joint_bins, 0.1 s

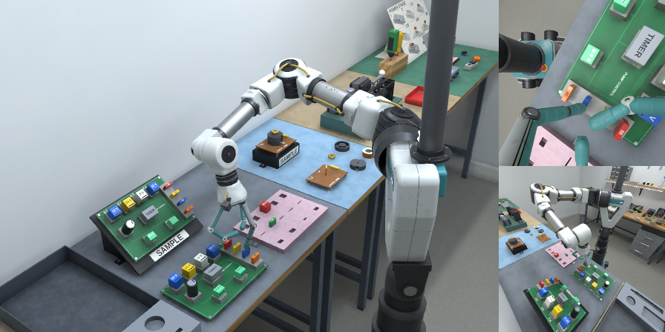R joints 102 47 -114 103 -72 74 -100, 431 -133 72, -23 13 -97, 84 -48 -26, 8, tips 0 0 200, 14 8 146, -13 8 146. Torso joints 327. Base. Camera 267 1154 1118, 10 -85 -52, -99 -10 -2

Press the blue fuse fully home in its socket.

127 128 128 128 127 127 128 12 128 128 128 128 128 128 128 128 128 128 128 128 128
